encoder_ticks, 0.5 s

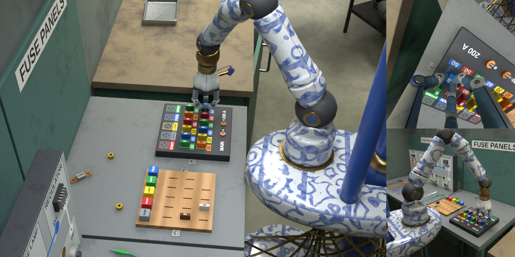R joints 10 29 -25 120 22 34 -149, 398 -205 59, 1 -1 -100, -14 99 -1, 2, tips 0 -12 145, 4 6 144, -5 6 144. Torso joints 517. Base. Camera 181 1155 1212, 14 -72 -68, -98 -20 1
2158,2380,1758,3414,2295,2440,357,2,0,-12,145,4,6,144,-5,6,144,517,0,0,2048

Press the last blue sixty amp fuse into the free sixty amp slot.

2165,2391,1767,3415,2303,2428,352,44,0,21,119,-30,-18,104,30,-17,104,517,0,0,2048
